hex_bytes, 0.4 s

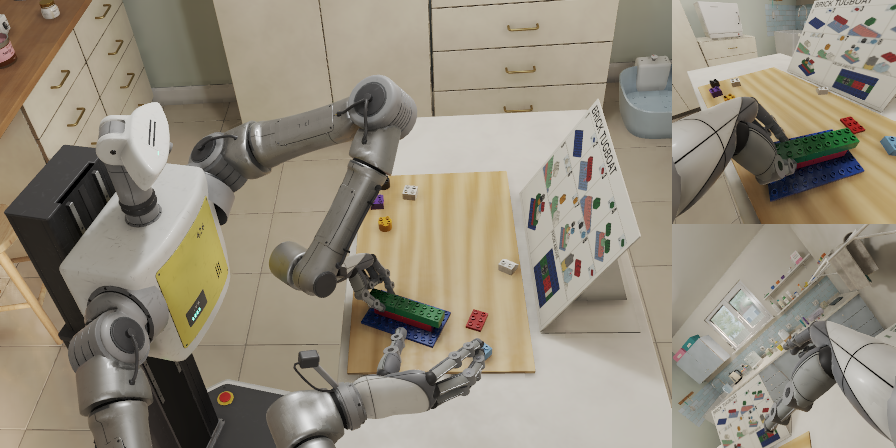R 47 873 681, 51 14 85, 86 -15 -49, 104, tips 9 -10 133, 25 112 135, 7 113 135, -11 113 131. L -32 1164 1025, 49 84 -24, -45 1 -89, 14, tips 15 -30 134, 19 -70 135, 7 -49 68, -11 -46 60. Camera 1216, -8 68 73, 99 11 0

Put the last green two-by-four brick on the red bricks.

8007FF7FE7FF8008000008008008008008008008008008008008008007DA80183E80880480CFFF81C7FF7FC800800800800800800800800800
